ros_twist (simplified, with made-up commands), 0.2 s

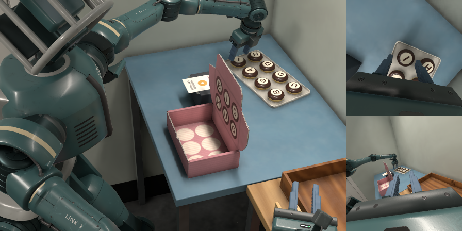R 623 -150 1125, -2 100 0, 100 2 1, 28. L 391 676 879, -23 17 -96, 61 80 -1, 60. Base. Camera 541 -848 1877, -19 74 -65, 97 24 -1

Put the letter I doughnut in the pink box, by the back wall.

right_twist: {linear: {x: 0.000, y: 0.000, z: 0.000}, angular: {x: 0.00, y: 0.00, z: 0.00}}
right_gripper: {position: 0.028}
left_twist: {linear: {x: 0.027, y: 0.017, z: -0.055}, angular: {x: 0.00, y: 0.00, z: 0.00}}
left_gripper: {position: 0.057}
cmd_vel: {linear: {x: 0.000, y: 0.000}, angular: {z: 0.00}}
